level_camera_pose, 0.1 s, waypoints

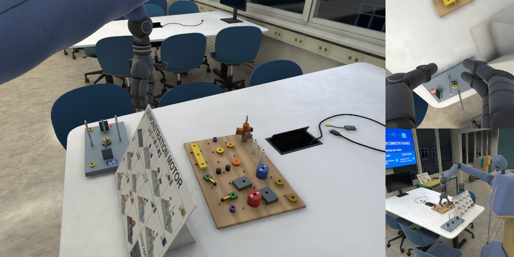R -173 443 833, -3 100 -5, -22 -6 -97, 50, tips 0 -37 176, 15 36 178, -15 36 178. Base. Camera 650, 0 56 83, 100 1 0
R457611458497600495478494403050t500500500i500500500m500500500 B500500500

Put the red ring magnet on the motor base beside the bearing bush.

R482614451498600495481495402051
